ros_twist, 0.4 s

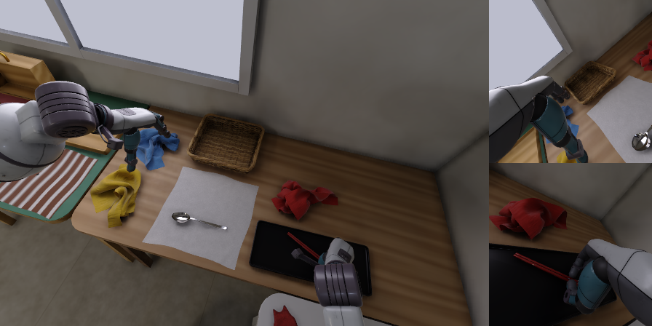R 735 -378 14, 0 0 -100, 95 -32 0, 0, tips 24 43 133, 27 70 136, 9 55 81. L 712 215 226, 0 0 -100, -100 0 0, 119, tips 22 14 152, 30 -130 154, 6 -130 154. Base. Camera 440 -192 777, 54 22 -81, 46 -89 7

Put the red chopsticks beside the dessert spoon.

right_twist: {linear: {x: 0.000, y: 0.000, z: 0.039}, angular: {x: 0.00, y: 0.00, z: 0.00}}
right_gripper: {position: 0.000}
right_thumb: {thumb_x: 0.000, thumb_y: 0.000, thumb_z: 0.000}
right_index: {index_x: 0.000, index_y: 0.000, index_z: 0.000}
right_middle: {middle_x: 0.000, middle_y: 0.000, middle_z: 0.000}
left_twist: {linear: {x: 0.000, y: 0.000, z: 0.000}, angular: {x: 0.00, y: 0.00, z: 0.00}}
left_gripper: {position: 0.119}
left_thumb: {thumb_x: 0.000, thumb_y: 0.000, thumb_z: 0.000}
left_index: {index_x: 0.000, index_y: 0.000, index_z: 0.000}
left_middle: {middle_x: 0.000, middle_y: 0.000, middle_z: 0.000}
cmd_vel: {linear: {x: 0.000, y: 0.000}, angular: {z: 0.000}}
